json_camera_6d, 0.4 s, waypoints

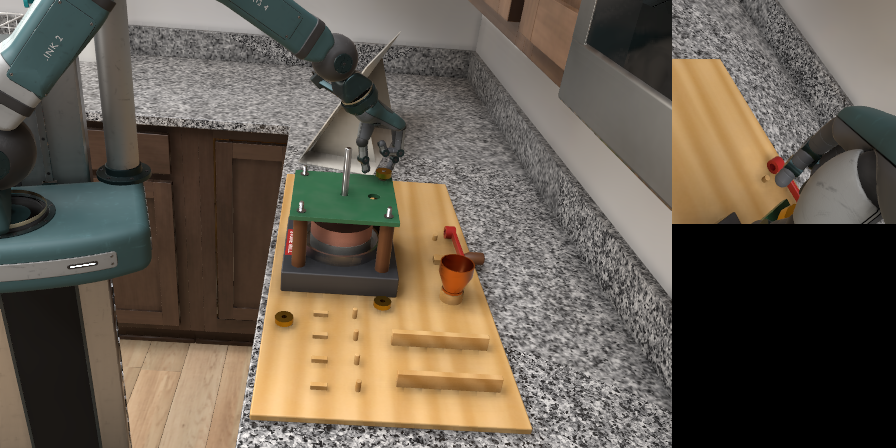R 80 -111 1174, -8 87 48, 92 -13 38, 21, tips 15 22 125, 15 71 125, 7 44 74. Base. Camera 1556, 8 -87 -49
{"arm": {"position": [0.080, -0.111, 1.174], "rotation": [-0.393, -0.471, 0.789, 0.916, -0.130, 0.379], "gripper": 0.021, "thumb": [0.015, 0.022, 0.125], "index": [0.015, 0.071, 0.125], "middle": [0.007, 0.044, 0.074]}, "base": [0.000, 0.000, 0.000]}

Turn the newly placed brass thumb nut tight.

{"arm": {"position": [0.079, -0.090, 1.132], "rotation": [-0.326, -0.485, 0.812, 0.943, -0.100, 0.319], "gripper": 0.019, "thumb": [0.015, 0.022, 0.125], "index": [0.015, 0.071, 0.125], "middle": [0.007, 0.044, 0.074]}, "base": [0.000, 0.000, 0.001]}
